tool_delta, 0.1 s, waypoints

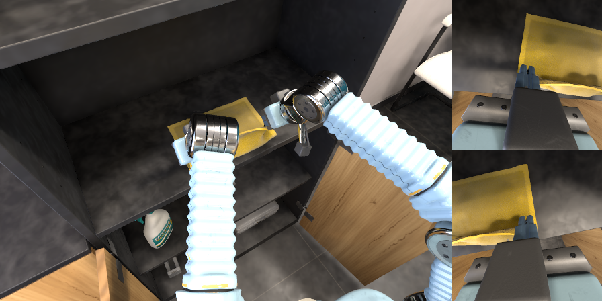R 107 531 494, -26 82 52, 89 0 45, 3. L -80 530 398, -26 82 51, 89 0 45, 3. Camera 1437, 0 80 60, 100 0 0

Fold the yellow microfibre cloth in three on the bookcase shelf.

R513504533501494501532 L512497533500494500532
